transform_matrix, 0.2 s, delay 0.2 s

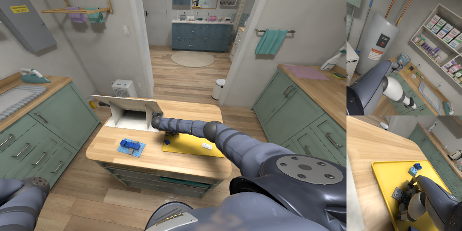R 563 -209 1, 0 0 -100, 12 -99 0, 25, tips 16 19 107, 17 74 107, 6 44 74, -10 40 66, -21 39 59. L 413 561 570, 89 35 -29, 38 -93 4, 96, tips 15 12 123, 21 -106 124, 4 -106 125, -13 -107 122, -28 -104 102. Base. Head -23 47. Camera 123 -30 705, 63 -26 -74, -38 -92 0
right matrix: 0.993 0.118 -0.002 0.563 0.118 -0.993 -0.001 -0.209 -0.002 0.001 -1.000 0.001; gripper: 0.025; thumb: 0.016 0.019 0.107; index: 0.017 0.074 0.107; middle: 0.006 0.044 0.074; ring: -0.010 0.040 0.066; little: -0.021 0.039 0.059
left matrix: 0.258 0.376 0.890 0.413 0.147 -0.926 0.349 0.561 0.955 0.041 -0.294 0.570; gripper: 0.096; thumb: 0.015 0.012 0.123; index: 0.021 -0.106 0.124; middle: 0.004 -0.106 0.125; ring: -0.013 -0.107 0.122; little: -0.028 -0.104 0.102
base: 0.000 0.000 0.000
head: -0.395 0.826

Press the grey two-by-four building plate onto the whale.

right matrix: 0.993 0.120 -0.002 0.563 0.120 -0.993 -0.001 -0.209 -0.002 0.001 -1.000 -0.001; gripper: 0.019; thumb: 0.016 0.023 0.107; index: 0.017 0.070 0.108; ring: -0.010 0.041 0.066; little: -0.021 0.039 0.060
left matrix: 0.258 0.376 0.890 0.414 0.147 -0.926 0.349 0.561 0.955 0.041 -0.294 0.569
base: 0.000 0.000 0.001
